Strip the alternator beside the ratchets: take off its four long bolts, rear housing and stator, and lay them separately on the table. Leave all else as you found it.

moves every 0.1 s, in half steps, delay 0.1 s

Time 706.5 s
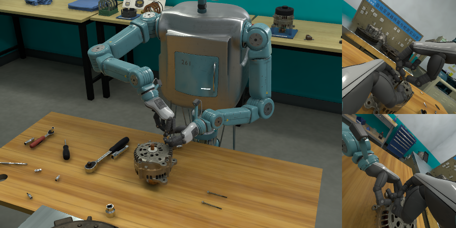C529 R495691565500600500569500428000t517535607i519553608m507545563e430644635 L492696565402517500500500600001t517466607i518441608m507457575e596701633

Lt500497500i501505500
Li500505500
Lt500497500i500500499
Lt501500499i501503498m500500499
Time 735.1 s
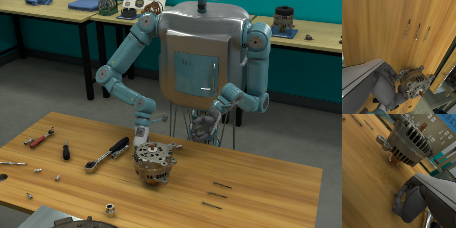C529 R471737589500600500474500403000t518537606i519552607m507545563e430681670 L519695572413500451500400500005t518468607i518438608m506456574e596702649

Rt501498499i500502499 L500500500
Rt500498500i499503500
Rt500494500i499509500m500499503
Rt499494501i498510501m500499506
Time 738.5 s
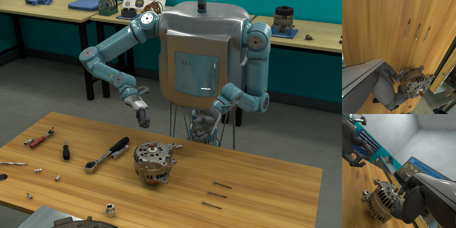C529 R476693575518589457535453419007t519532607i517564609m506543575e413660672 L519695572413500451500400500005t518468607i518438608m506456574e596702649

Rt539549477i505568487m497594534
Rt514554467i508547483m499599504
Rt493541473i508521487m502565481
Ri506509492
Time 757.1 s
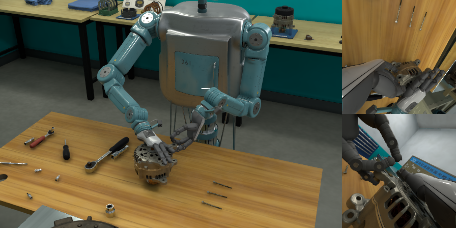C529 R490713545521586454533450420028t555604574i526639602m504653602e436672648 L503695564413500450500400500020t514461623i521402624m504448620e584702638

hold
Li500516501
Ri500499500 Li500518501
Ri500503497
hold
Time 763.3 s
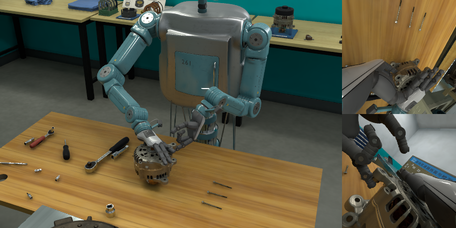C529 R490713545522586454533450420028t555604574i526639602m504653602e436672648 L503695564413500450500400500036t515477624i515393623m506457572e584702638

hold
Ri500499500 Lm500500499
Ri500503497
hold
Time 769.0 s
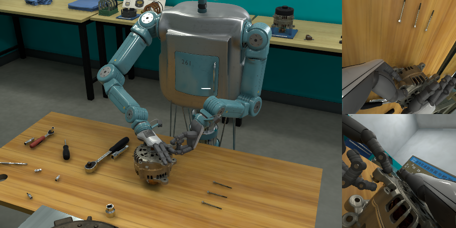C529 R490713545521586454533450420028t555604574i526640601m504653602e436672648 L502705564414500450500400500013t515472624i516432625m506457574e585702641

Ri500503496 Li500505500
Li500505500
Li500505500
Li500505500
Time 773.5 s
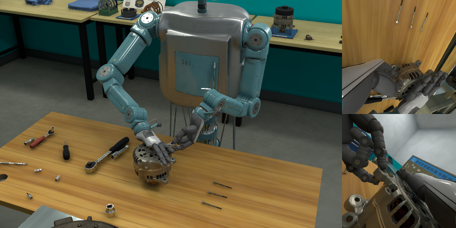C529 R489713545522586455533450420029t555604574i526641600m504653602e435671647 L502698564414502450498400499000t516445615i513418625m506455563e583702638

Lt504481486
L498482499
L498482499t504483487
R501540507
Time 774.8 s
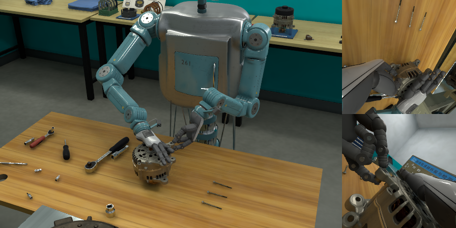C529 R489713545522587455533450420028t555604574i526640601m504653602e435671647 L502696563414501450499400499000t517440612i513412624m506455562e582702638

R501540507 L503482499t503488491
Lt502491494
Li515576467
hold
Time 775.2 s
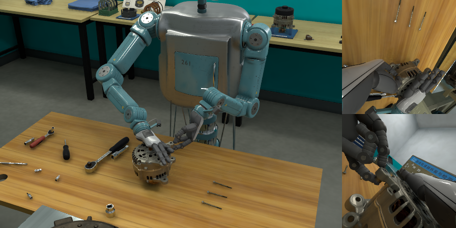C529 R489713545522587455533450420028t555604574i526640601m504653602e435670647 L502695563414501450499400500000t520436610i512410624m506455563e582702637

L502482501
L502480501
L502478501
R503540508 L504476502
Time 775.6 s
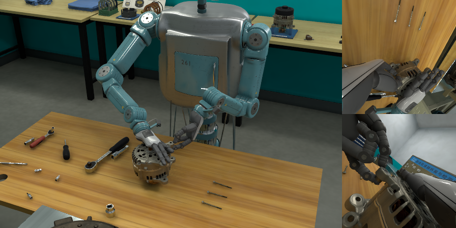C529 R489713545522587455533450420028t555604574i526640601m504653602e435670647 L501695563414501450499400500000t520436610i512409624m506455563e582701637

R503538508
Lt501493495
L504482500
hold
hold
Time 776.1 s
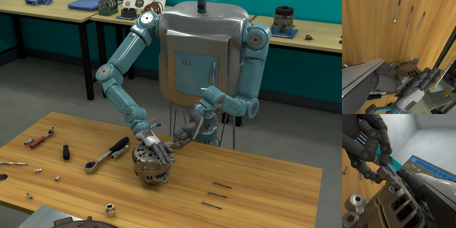C529 R489713545522587455533450420028t555604574i526640601m504653602e435670647 L501694563414501450500400500000t520435610i512408624m506455563e582701637

L504482502
L504480502
L504476502e502500490
L504476502
hold
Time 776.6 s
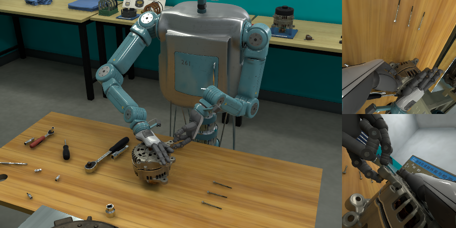C529 R489713545522587455533450420028t555604574i526641601m504653602e435670647 L501693563414501450500400500000t520435610i512408624m506455563e582701636

hold
hold
Rt501500500
hold
Rt499501500 L504480500
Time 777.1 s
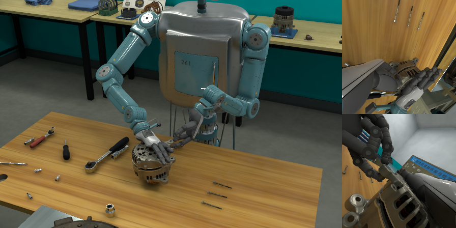C529 R489713545522587455533450420028t556604574i526641601m504653602e435670647 L501693563414501450500400500000t520435610i512408624m506455563e582701636

Ri500499500 L504478500
Rt499500500i500503496 L504478502
Rt501500500
Rt501500500 L504482502
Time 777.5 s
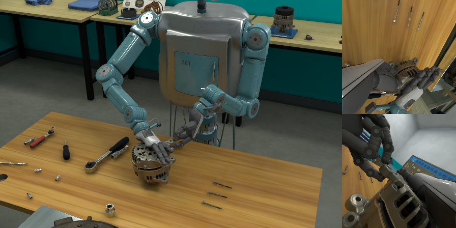C529 R489712545522587455533450420027t555604574i526639603m504653602e435670647 L501692563414501450500400500000t520435610i512407624m506455562e582701636

hold
hold
Rt501500500i500499500 L504480500
Rt499501500i501503496 L504478500
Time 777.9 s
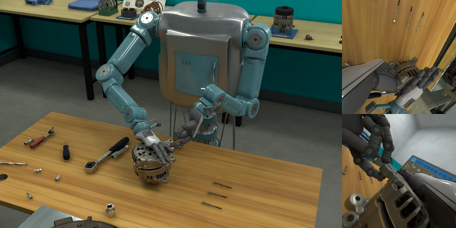C529 R489712545523586455533450420028t557604574i526641601m504653602e435670647 L501692563414500450500400500000t520434609i512407624m506455562e582701636

hold
Rt500499500 L504478502
Rt498500500
Rt498500500i500499500
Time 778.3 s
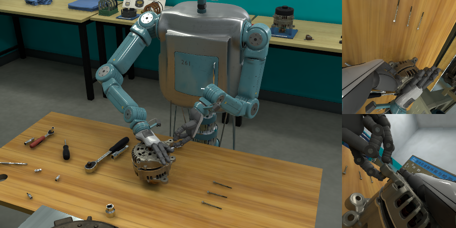C529 R489712545523587455533450420029t558603574i527641601m504653602e435670647 L501692563414501450500400500000t520434609i512406623m506455562e581701636

Rt496502501i500503496 Lt500495496
Rt497501500 L505486502
Rt496501500 L505492502
Rt499500500 L506500501
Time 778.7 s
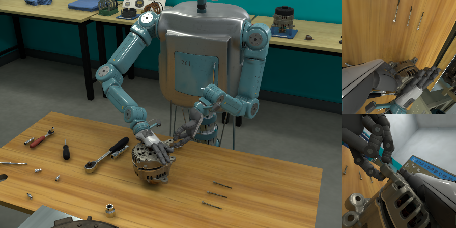C529 R489712545523587455533450420029t557603574i526640601m504653602e435670647 L501692563414500450500400500000t520434609i512406623m506455562e581701636

R502540505i500499500 L504506500
Rt498501500i500503496 L503512499
Ri500503496 L498518499
Rt498499499i500504496 L496522498t501491494i515576468
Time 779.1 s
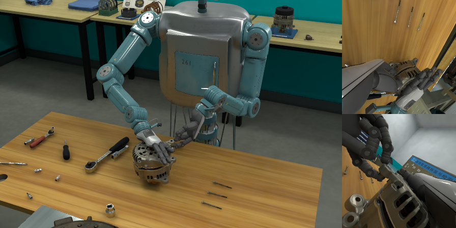C529 R490713545522586455533450420027t554604575i526640602m504653602e435671648 L502693564414499449501400501000t520438611i512410624m506455562e583701637

Rt500498499i501503496 L495526496t501489492i515574468
Rt503498499i501503496 L494530495t501486491i515572469
Rt502499500i501502497 L491534496t500486492
Rt500501500i500501499 L489536495i515570466
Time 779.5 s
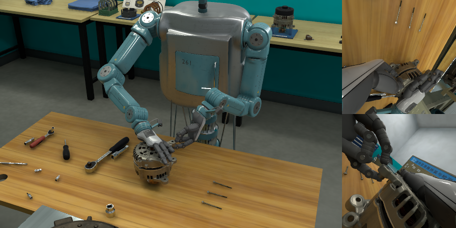C529 R490713545522586455533450420030t554603573i527643597m504653602e436671648 L504696564414498449501400501000t521444613i513417625m506455562e584702639

R493540501t499501500 L487534494t500481489
Rt500501500 L487532494t499479487
L485532495e504500495
R491542500 Lt499477486e502500495
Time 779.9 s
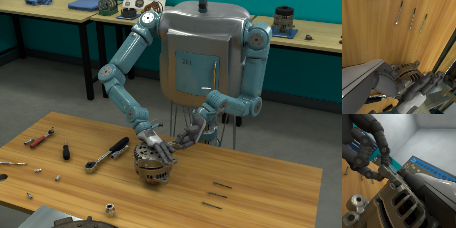C529 R491713546522586454533449420030t554604573i527644597m504653602e436672648 L504698564414497449502400502000t523448616i513423626m506455562e585702640

Rt500500501
hold
hold
Rt502500500 L494498493501500498500
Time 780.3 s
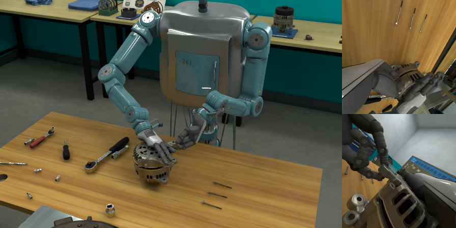C529 R490713546522586454533449420030t555604574i527644597m504653602e436672648 L504698564414497449502400503000t525448616i514424626m506455562e586702640

Lt498477484
Rt501500500 Lt497479485
Rt499500500
hold
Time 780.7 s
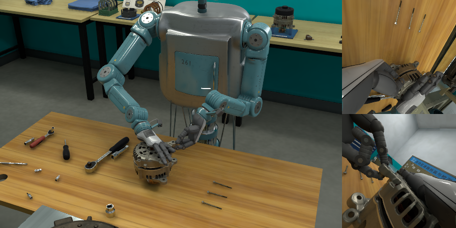C529 R490713545521586454533450420030t557604574i527644597m504653602e436672648 L504697563414497448502400503000t525446615i513423626m506455562e586702640

Rt499500500 Lt497481486
Rt498501501 L497496497500500500500
Rt501500501
Rt499501500
Rt499500500
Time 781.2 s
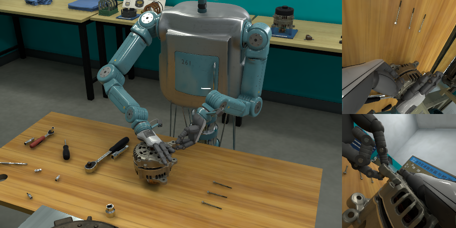C529 R490713545521586454533449420030t556604575i527644597m504653602e436672648 L504697563414497448502400503000t525445615i513422626m506455562e586702640

Rt498501500
Rt501500500 L499496497
hold
Rt502499500
Rt499500500
Rt499500500 L499502497t497486491i510552479
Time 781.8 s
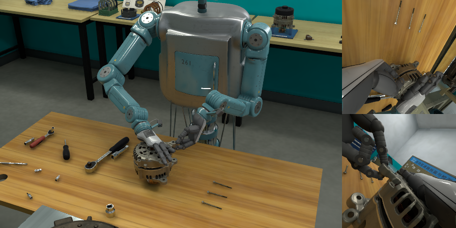C529 R490713545521586454533449420030t556604574i527644597m504653602e436672648 L504697563414497449502400503000t525445615i513422626m506455562e586702640

Lt499495497i503520497
Lt500501500i500499500
Rt499500500 Li500498500
Rt499501500 Lt499503501i500499500
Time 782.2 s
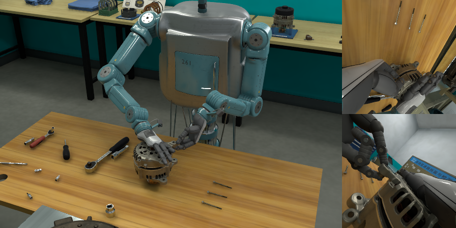C529 R490713545521586454533450420030t555604574i527644597m504653602e436672648 L504697563414496448502400503000t525445614i513420626m506455562e586702640

Lt499504501i500502500
Rt501500500 Lt497515505i501501500m500501503
Lt494526508i502502500m500501506
Rt501499500 Lt493527508i503503500
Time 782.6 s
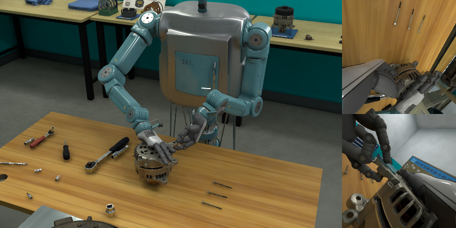C529 R490713545521586454533449420029t555604574i527644597m504653602e436672648 L505696563414496448502400504001t524451616i512413625m506456563e586702640

Rt501499500 Lt494520505i503505500m500500506
L496512498t496511502i503506500m500500506
Rt499500500 L498528505506502496500t498506500i502507500m500500505
Rt502500500 L503542512509504495500i501507500
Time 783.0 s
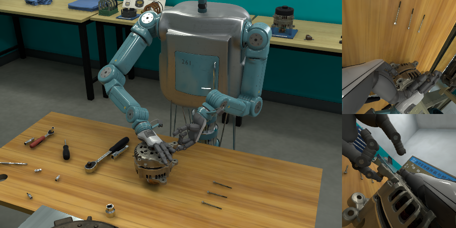C529 R490713545521586454533449420030t556604574i527644597m504653602e436672648 L504696563414496448502400504028t517478624i516413625m506456571e586702640

L521536521t499502500
R492540503500500496500t501500500 L536520523i499500500
Rt498501500 L536508518i498500500
L526504511i499501500
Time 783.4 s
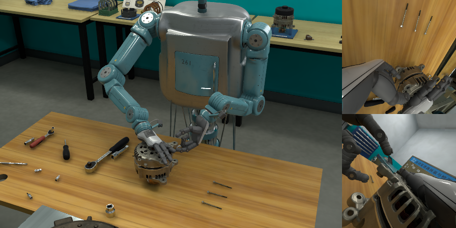C529 R490713545521586454533449420030t557603574i527644597m504653602e436672648 L508701567414499450501400501028t516481624i516420625m506456574e590702644

R495540502 L513504506i499503500
Rt501500500 L504504500501500498500i500504500
Li500504500
hold
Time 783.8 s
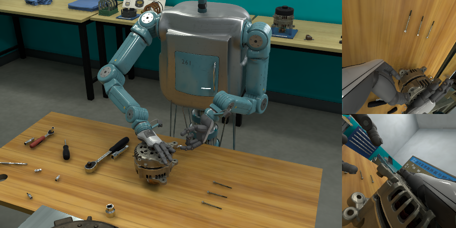C529 R490713545521586454533449420030t556604574i527644597m504653602e436672648 L512702569414500450500400500028t515482624i515422625m506456574e593702647

Rt499500500
hold
hold
R495536502
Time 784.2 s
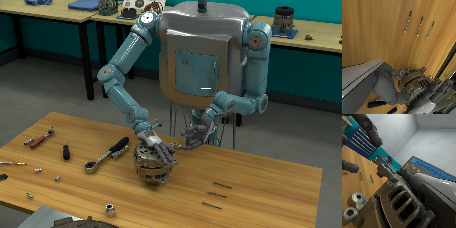C529 R490713545521586454533449420030t557603574i527644597m504653602e436672648 L512702569414500450500400500026t515482624i515424625m506456574e593702647

R492526503t499501500
R492514503t501500500
R487498505t501500500
R478478510499500493500t499500500 L498500499
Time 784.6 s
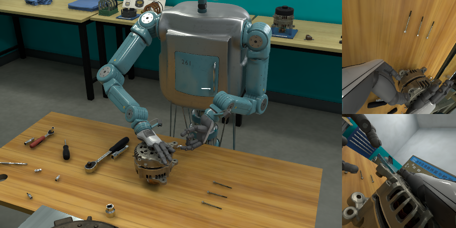C529 R490713546521587455533450420030t557604574i527644597m504653602e435672648 L512702569414500450500400500026t515482624i515424625m506456574e593702647

R467462516500502491500t501500500
R457454522502502486500t499500500
R444460532507504479500
R434472539512504473500
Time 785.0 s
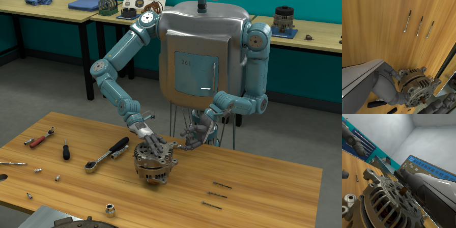C529 R482705550527586456528450418030t556604574i527644597m504653602e428667652 L512702569414500450500400500026t515482624i515424625m506456574e593702646

R433482542515504472500
R438486540517504472500
R450490532515504476500
R464492521510504483500
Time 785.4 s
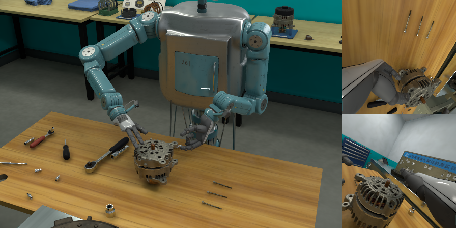C529 R469701558542583464516454413030t555604574i527644597m504653602e416654658 L512702569414500450500400500026t515482624i515424625m506456574e593702647

R477496512506504492500
R490500507
hold
hold
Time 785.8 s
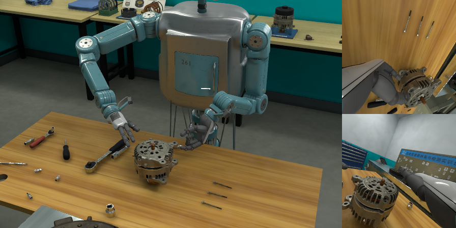C529 R465700561546582466511456411030t555604574i527644597m504653602e412644658 L512702569414500450500400500026t515482624i515424625m506456574e593702647

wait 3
Rt510493504i498495505m500493507
R500500500501500498500t523468520i494484515m499455524
Rt515439538i491474521m500409509
Rt481415545i491469520m502405470
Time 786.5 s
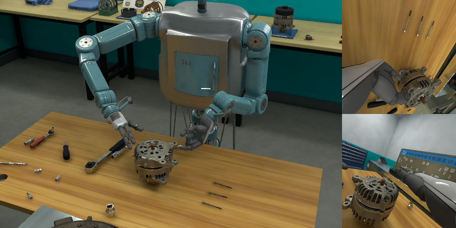C529 R465700561547582466511457411027t572587585i523634607m504625621e412643658 L512702569414500450500400500026t515482624i515424625m506456574e593702647

Rt441414531m502440450
Rt449444514i497487506
Rt466474501
Rt488487497i500498501m500499496
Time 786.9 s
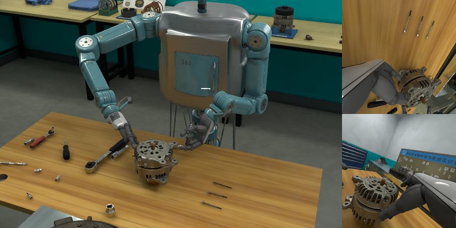C529 R465700561547582466511457410064t525496626i515607623m506544577e412642658 L512702569414500450500400500026t515482624i515424625m506456574e593702647

Rt493500499i500497501 Lt500498500i500502500
R498500499502500496500t496508500i500493502 L501500498496502498500t500496500i500504500
R494500499504502491500t498514500i500489501 L503502497493506497500t501479495i502521495m500500498
R485500500507506484500t499512500i500486501 L507502494487508494500t500498500i500503500m500500501e527498484
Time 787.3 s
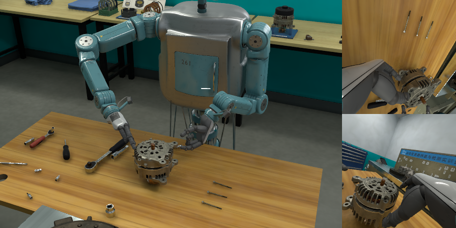C529 R465700561548581467510457410060t515497625i515600625m506544575e412641657 L512702569413500451499400502022t516479624i515427625m506456574e593702646

R477500503511510476500t500511500i500489500 L510500492480512491500t501486497i502513497m500500499e533498480
R472498503512512473500t500512500i500489500 L511500490474516490500t499508502i499492502m500500501e538496480
R469498501516512470500t500513500i500490500 L512500488470518489500m500500501e540492479
R469498501517514468500t500512500i500490500e502484495 L513500486468518488500e542490475
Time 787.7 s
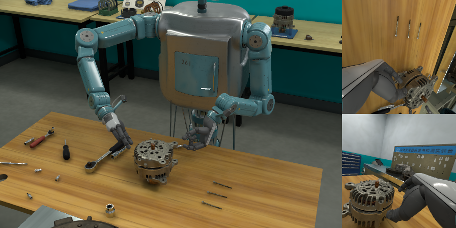C529 R460699561560574469497464407037t515512625i515584626m506544575e413634654 L514702567409499459494402517010t516471623i516435624m506456573e600702643

R469498501516514465500i500489500e498500504 L513500486468518488500e542490475
R470502504516514465500t500502499i500496499m500500499e496510509 L512500488470518489500e542488475
R471500502517512468500t500498500i500498500e496510509 L512498488470518489500
R475502502515512472500t500499500i500498500e497514507 L513500486468518488500
